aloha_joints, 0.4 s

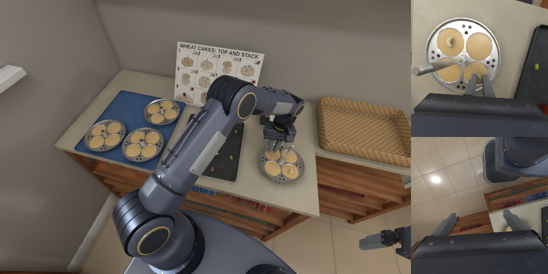R joints 8 -20 -3 126 -22 71 -4, 243 -315 266, 0 0 -100, 0 100 0, 110. L joints -23 70 -4 59 -9 66 46, 549 -24 61, -16 -6 -99, -33 95 0, 13. Torso joints 516. Base. Head 27 54. Camera 38 32 740, 52 27 -81, 45 -89 0
[-0.395, 1.214, -0.070, 1.036, -0.160, 1.156, 0.807, 0.12, 0.136, -0.345, -0.046, 2.203, -0.381, 1.241, -0.063, 1.00, 0.516, 0.000, 0.000, 0.000, 0.471, 0.942]

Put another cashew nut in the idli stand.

[-0.406, 1.243, -0.069, 1.009, -0.155, 1.159, 0.824, 0.08, 0.136, -0.344, -0.047, 2.203, -0.381, 1.241, -0.063, 1.00, 0.516, 0.000, 0.000, 0.000, 0.471, 0.942]
